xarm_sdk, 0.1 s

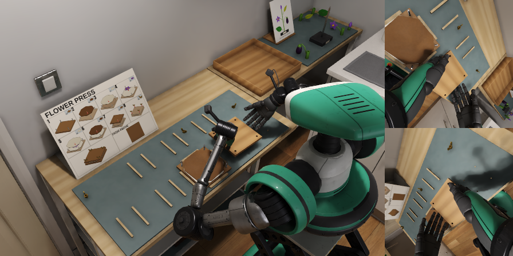R 425 -114 160, 24 92 -30, 35 -37 -86, 30, tips 55 104 75, 27 143 97, 4 155 99, -19 146 94, -40 123 85. L 428 -53 162, 17 -94 -29, -37 -34 87, 30, tips 56 -104 74, 27 -143 97, 4 -154 101, -17 -146 96, -40 -123 85. Base. Camera -199 753 1173, 51 -48 -71, -68 -73 0
right.set_servo_cartesian([425.3, -114.3, 160.3, -108.9, -24.4, -6.7])
right.set_gripper_position(270)
right.move_thumb(55.5, 103.8, 74.7)
right.move_index(26.7, 143.5, 96.9)
right.move_middle(3.9, 155.1, 99.4)
right.move_ring(-18.8, 146.2, 94.5)
right.move_little(-39.7, 123.2, 84.7)
left.set_servo_cartesian([427.7, -52.9, 161.9, 108.7, -23.9, 2.4])
left.set_gripper_position(266)
left.move_thumb(55.6, -103.5, 74.1)
left.move_index(26.7, -143.1, 97.0)
left.move_middle(4.5, -154.0, 101.1)
left.move_ring(-17.5, -146.0, 96.1)
left.move_little(-40.0, -122.8, 85.2)
base.move(0.0, 0.0, 0.0)

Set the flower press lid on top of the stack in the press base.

right.set_servo_cartesian([424.7, -57.6, 162.6, -107.0, -24.5, -6.7])
right.set_gripper_position(230)
right.move_thumb(55.6, 104.2, 75.0)
right.move_index(26.9, 143.0, 97.2)
right.move_middle(3.8, 146.7, 108.7)
right.move_ring(-18.2, 141.2, 100.5)
right.move_little(-39.7, 123.3, 84.6)
left.set_servo_cartesian([426.0, -3.9, 163.1, 107.2, -23.8, 3.0])
left.set_gripper_position(246)
left.move_thumb(55.6, -103.6, 74.0)
left.move_index(26.7, -143.0, 97.1)
left.move_middle(3.5, -148.8, 106.9)
left.move_ring(-17.6, -144.9, 95.1)
left.move_little(-40.4, -123.1, 85.4)
base.move(0.0, 0.1, 0.0)
